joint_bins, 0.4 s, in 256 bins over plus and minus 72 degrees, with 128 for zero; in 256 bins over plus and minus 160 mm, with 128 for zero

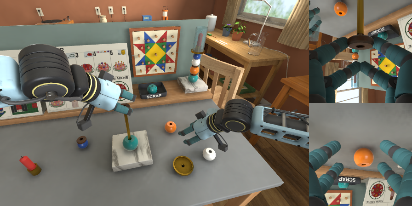R joints 88 79 -95 129 70 -53 -62, 479 -228 62, 50 27 -82, -46 89 1, 52, tips 19 -34 131, 19 34 131, -19 34 131, -19 -35 131. L joints 122 40 -100 117 -92 52 131, 488 -2 243, 51 -49 -71, 69 72 0, 29, tips 19 23 131, 19 -23 131, -19 -6 125, -19 6 125. Torso joints 571. Base. Head -11 38. Camera 138 -18 504, 77 -16 -62, -20 -98 0

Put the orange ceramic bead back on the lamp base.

133 120 122 123 127 127 134 120 128 128 128 128 128 128 128 128 128 128 128 128 128 128 128 128 128 128 128 33 128 128 128 128 128 128 128 128 128 128 128 128 128 128 128 128 128 128
